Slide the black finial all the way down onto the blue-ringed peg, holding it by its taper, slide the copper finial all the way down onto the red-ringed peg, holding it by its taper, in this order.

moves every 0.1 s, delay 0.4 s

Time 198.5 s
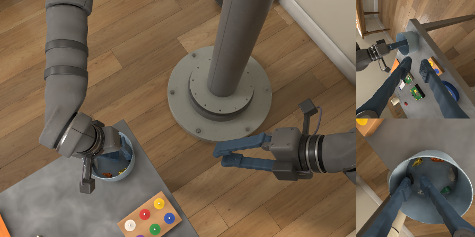C571 R467709299524597505404525486017e455631378 L523668290425565514555573459017e650631310

R499501500499499500500
R499503500
R499504500
hold
R500503500
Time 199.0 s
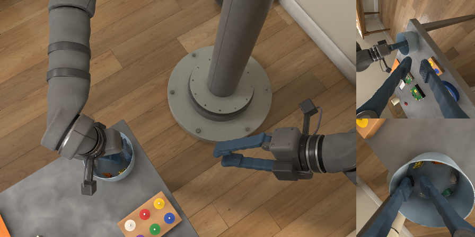C571 R467710298524597504404524485017e456631377 L522668290425564514555573459017e650631310

R500503500
R500503500
R500500500
hold
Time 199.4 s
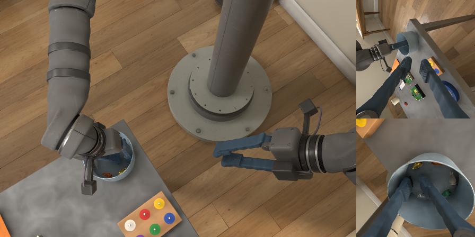C571 R467711298524597504404524484017e456632378 L523668290425564514555573459017e650631310

hold
hold
hold
hold
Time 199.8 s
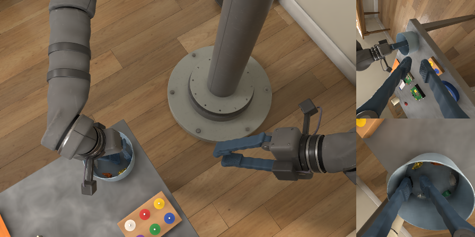C571 R467711298524597504404524484017e456632377 L523668290425564514555573459017e650631310

hold
R499501500500500502500
R498501499499500503500
R495501499499500506500
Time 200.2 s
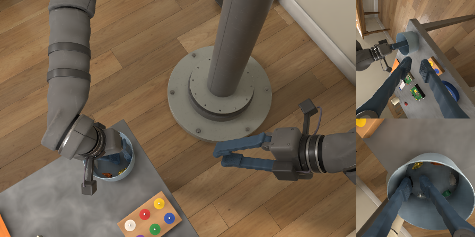C571 R467711298524597504404524484017e456632377 L523668290425564514555573459017e650631310

R493501499499500507500
R493501498499500509500
R493500498498500509500
R493500498498500509500
